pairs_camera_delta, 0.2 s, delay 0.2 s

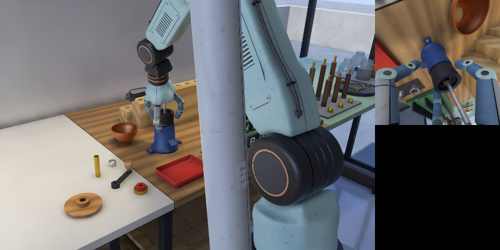R -78 -20 1083, 3 73 69, 16 -68 71, 78, tips 0 -47 146, 41 24 147, -41 23 147. Base. Camera 552, 3 -91 -42

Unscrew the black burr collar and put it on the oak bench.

position x=-14 y=-6 z=+10 rotation rx=-1.0 ry=+44.0 rz=+20.3 grip=+1 thumb thumb_x=+0 thumb_y=-1 thumb_z=+0 index index_x=+1 index_y=+0 index_z=+0 middle middle_x=-1 middle_y=+0 middle_z=+0
